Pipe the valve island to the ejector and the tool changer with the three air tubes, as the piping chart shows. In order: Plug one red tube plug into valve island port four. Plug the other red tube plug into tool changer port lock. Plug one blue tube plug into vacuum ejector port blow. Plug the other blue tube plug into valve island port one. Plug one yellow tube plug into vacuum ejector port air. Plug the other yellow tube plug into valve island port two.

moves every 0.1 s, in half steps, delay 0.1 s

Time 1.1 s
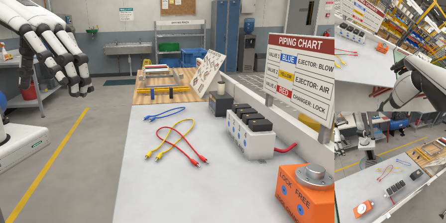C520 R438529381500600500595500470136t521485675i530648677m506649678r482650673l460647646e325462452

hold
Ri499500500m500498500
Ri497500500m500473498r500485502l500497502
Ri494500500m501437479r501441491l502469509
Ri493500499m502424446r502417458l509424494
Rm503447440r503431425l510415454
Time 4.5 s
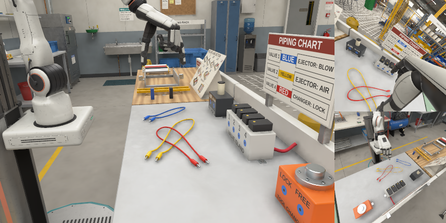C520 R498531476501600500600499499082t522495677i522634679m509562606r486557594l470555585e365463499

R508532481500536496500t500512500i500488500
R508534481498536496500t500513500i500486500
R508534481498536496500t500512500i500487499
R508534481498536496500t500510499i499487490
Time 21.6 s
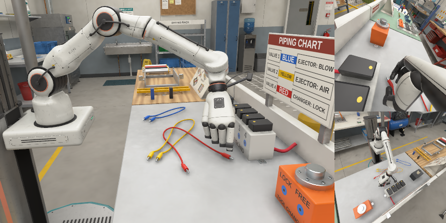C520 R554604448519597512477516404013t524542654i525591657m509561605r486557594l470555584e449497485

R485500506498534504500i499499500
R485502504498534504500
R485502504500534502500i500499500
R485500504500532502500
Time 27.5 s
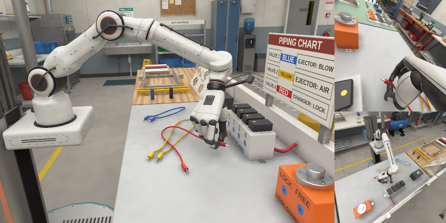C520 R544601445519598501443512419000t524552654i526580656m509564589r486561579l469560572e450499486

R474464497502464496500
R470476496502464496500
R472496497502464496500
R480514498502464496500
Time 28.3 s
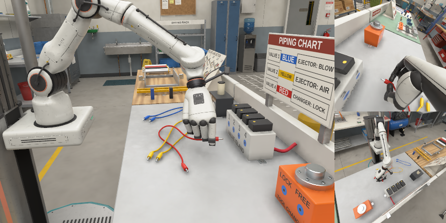C520 R538599445520597515493517402000t525552654i526580656m509564589r486561579l469560572e433482485

R506518501500484498500
R502514500502488498500
R500506500
hold
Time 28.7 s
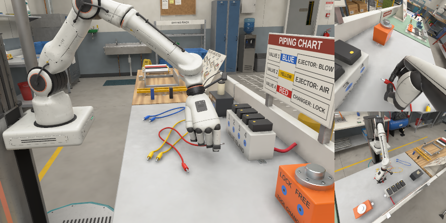C520 R539604445518597518507518402000t525552654i526580656m509564589r486561579l469560572e434483483

hold
hold
R514498500
R530498502
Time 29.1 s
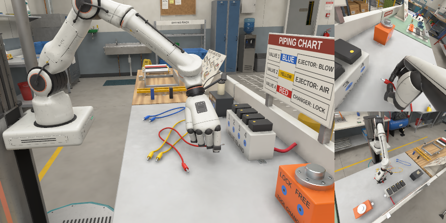C520 R540604445519596519507518402000t525552654i526580656m509564589r486561579l469560572e434483483

R540498505498498500500
R542498505
R544496505
R542498503500500498500
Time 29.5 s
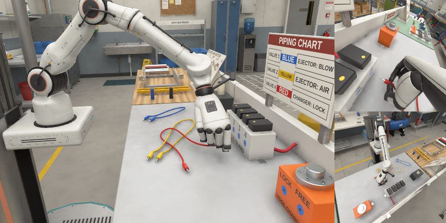C520 R549604446518597518508517402000t525552654i526580656m509564589r486561579l469560572e439487483

R534498502
R526498503
R518496502
R510498501
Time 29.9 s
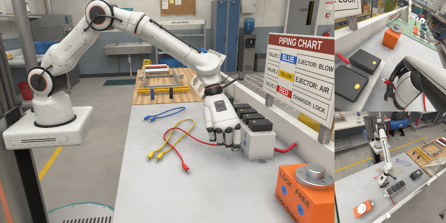C520 R556604446519597518508517402000t525552654i526580656m509564589r486561579l469560572e444492483

R506496499
R506498501
R506498501
R504498500
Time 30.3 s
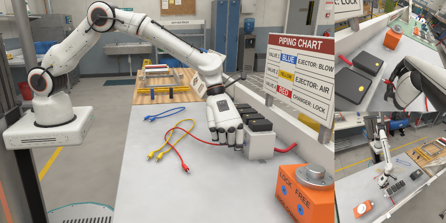C520 R558604447519596518508517402000t525552654i526580656m509564589r486561579l469560572e445494483

R502498500
hold
hold
hold
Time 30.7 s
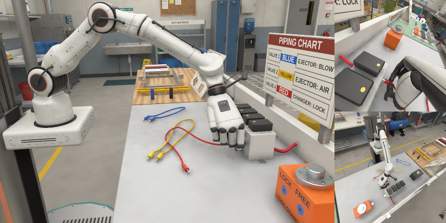C520 R559604446519596518508517402000t525552654i526580656m509564589r486561579l469560572e446494483

R504496502
R508496503
R511496505
R515494508
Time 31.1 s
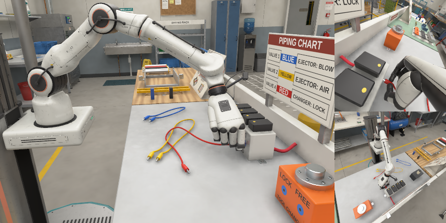C520 R559604447519596518508517402000t524552654i526580656m509564589r486561579l469560572e446495483

R517494508
R515494508
R519492510
R521492511
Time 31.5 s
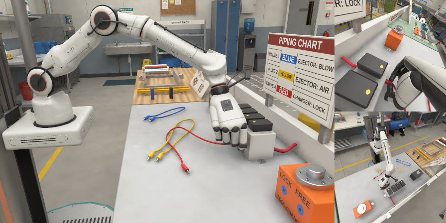C520 R561604447519596518507517402000t524553654i526580656m509564589r486561579l469560572e448497483

R521492511
R519494512
R519492512
R520492515
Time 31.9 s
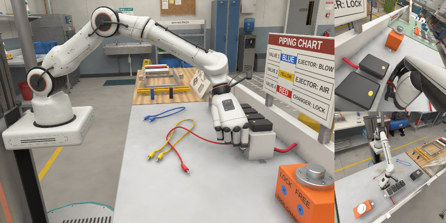C520 R562604447519596518507518402000t523553654i526581656m509564589r486561579l469560572e449498483

hold
R519492512
R511496505
R504498500
R502498502
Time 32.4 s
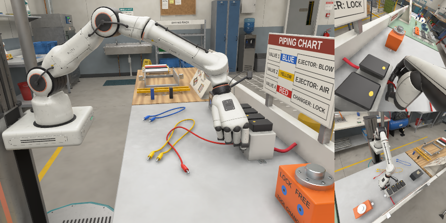C520 R562604447520596519507518402000t522553654i526581656m509564589r486561579l469560572e449498483

hold
R505498505
hold
R503498504
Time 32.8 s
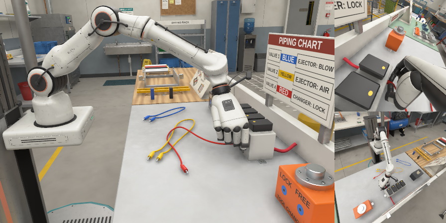C520 R562604447519596518507517402000t523553654i526581656m509564589r486561579l469560572e448497483

R500498504
R496498502
hold
hold
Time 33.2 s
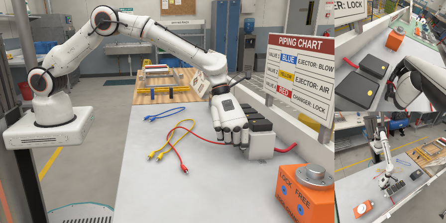C520 R562604447519596518508517402000t523553654i526580656m509564589r486561579l469560572e448497483

R496498502
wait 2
Rt502512494i503487493
R498498502t499500500i500499500
Rt500499500i500501500
Rt500498500i499502500
Rt500498500
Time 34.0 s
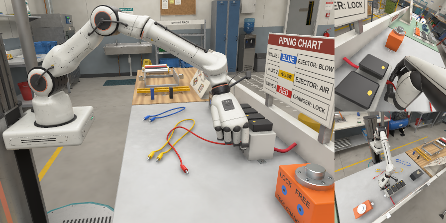C520 R562604447519596518508517402001t524551654i526583657m509564589r486561579l469560572e448497483

R498500502t500497500i499502500
Rt500494500i499506500m500499506r500498505l501497503
R498496502t501495500i499507499m500499508l500498504
R494480499500504500500m499500508r500497510l501497508
R488462499500508500500i500501500m499500508r500499506l501499505
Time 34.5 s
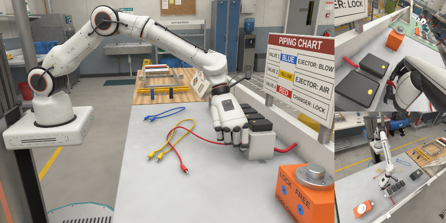C520 R562604447519596518508517402008t524546654i525588656m509563595r486559583l469557575e448497483

R478456501500518500500m500499507r500500505
R467464504500526502500i500498500m500500503r500500503l501500502
R459476505502532502500m500500503r500500503l500500502
R453484504502536502500i500499500r500500503l500500502
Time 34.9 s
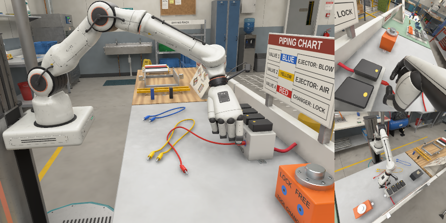C520 R558596447521596516496517402010t524545654i525590656m509562603r486558590l470556581e445493485

R449492504502538502500r500499502l500500503
R447494506500538502500
R445496506500538502500m500500501r500499501
R447498506502538502500l501499501
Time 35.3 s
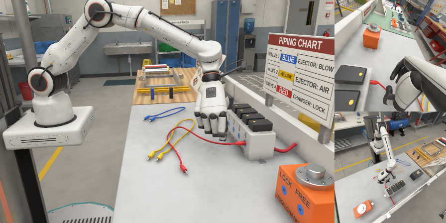C520 R548594448525596511469518407010t524545654i525589657m509562604r486557593l469556584e442489487

R447498506502536502500
R447498506502536504500
R447500506502538504500
R447500506502538502500
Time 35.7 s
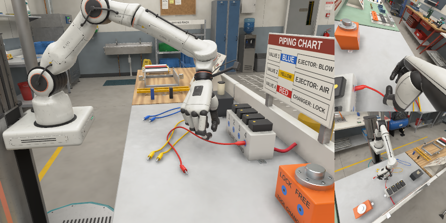C520 R537594449526596505445519419009t524545654i525589657m509562605r486557594l470555585e439487488

R447502506502538502500
R447502504502538502500
R449502504502536502500
R447502506502538502500
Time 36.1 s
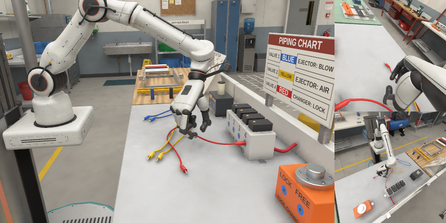C520 R526594450526597498424519438009t524545654i525589657m509562605r486557594l470555585e437485488

R447502506502538502500
R447504506502538500500
R449504504502536500500
R449504504502536500500
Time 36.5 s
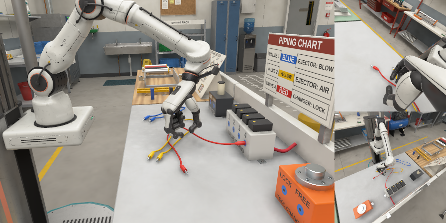C520 R515595451525597492410520461009t524545654i525589657m509562605r486557594l470555585e435483487

R449504504502536502500
R449504506502538502500
R449504506502538500500
R449506504502536500500
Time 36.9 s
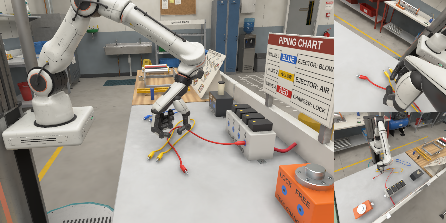C520 R504596451522597486403520488009t524545654i525589657m509562605r486557594l470555585e432480485

R449508504504536500500
R451508504502536500500
R457510503502534500500
R463512504502530500500
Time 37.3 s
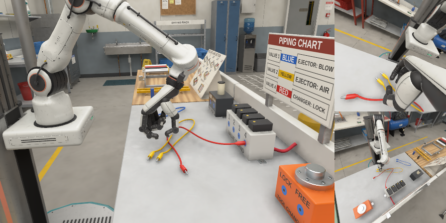C520 R493598452518597482403521515009t524545654i525589657m509562605r486557594l470555585e428478484

R470514502502526500500
R478514501502520500500
R486518502502514500500
R492518501500510500500
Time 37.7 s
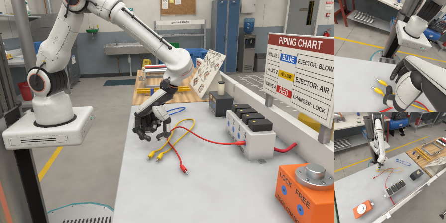C520 R487601452514597479408521534009t524545654i525589657m509562605r486557594l470555585e426477482

R496512500
hold
R498498500
hold
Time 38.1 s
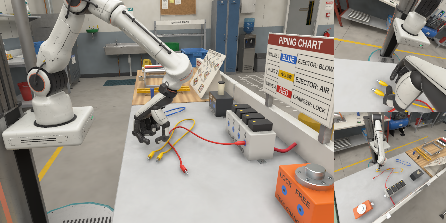C520 R486604452513597479410521538009t524545654i525589657m509562605r486557594l470555585e428478481

R498500500
R495508495
R491518489500498498500
R490524487
R491524491502498500500
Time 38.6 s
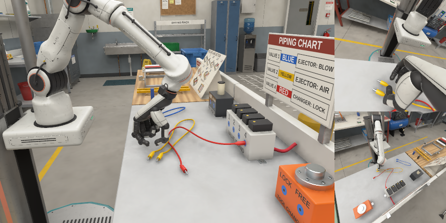C520 R485606451514597479410521538009t524545654i525589657m509562605r486557594l470555585e428478480

R495524495
R496524498
R494522499
R492516503
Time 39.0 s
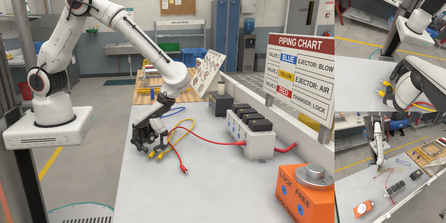C520 R484612450513597480409520537009t524545654i525589657m509562605r486557594l470555585e430480479

R494508503
hold
hold
hold
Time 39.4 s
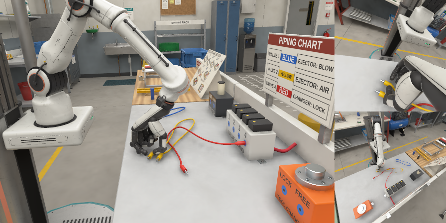C520 R483614450514597480409520537009t524545654i525589656m509562605r486557594l470555585e431481479

hold
R502498498t500504500i500496500
R504498498
R504500497t500504500i501495500
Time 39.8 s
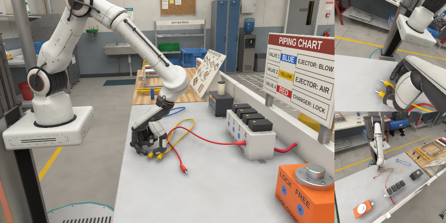C520 R484614450514597480409520537008t524546654i525588656m509562605r486557594l470555585e431481479

R504500497t500503500i501495500
Ri501495500
Rt500502500i500495500
Rt500502499i500496498r500500499l500500499
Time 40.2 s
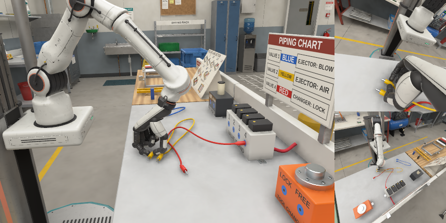C520 R485614450514597480409520537001t525550654i526582657m509562605r486557594l470555585e431481478

Rt501513493i502487492m500500496r500501496l500501497
R500496500t503522488i505479486r500500496l501500496
R500492502t504524487i505478486m500500495r500500496l501501496
R498484502t504525487i505477486m500500495r500500496l501501496
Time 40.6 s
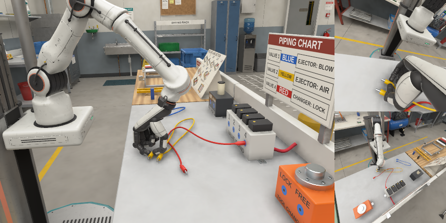C520 R485614449514597480409520537000t524552653i526580655m509562602r486557591l470556582e431481479

R498478500r500500496l501501496
R498472500m500500496r500501496l501501497
R498470500i505476485m500500496r500501496l500501497
R498474500
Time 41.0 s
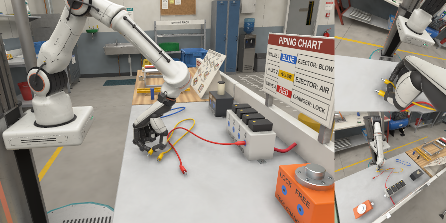C520 R485610450514597480409521537000t525552654i526580656m509562597r486557586l470557577e429480479

R498480500m500500496r499501496l500501497
R498488500
Rm500501497r499501497l500501498
hold
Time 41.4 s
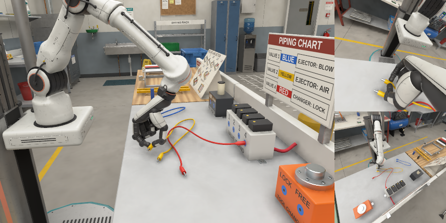C520 R485606450514597480409521537000t525552654i526580656m509562592r486558581l470558574e427478480

Rm500502498r500502499l500501499
R500500502500498500500
R510498515500490502500
R525496529500482504500r499502499
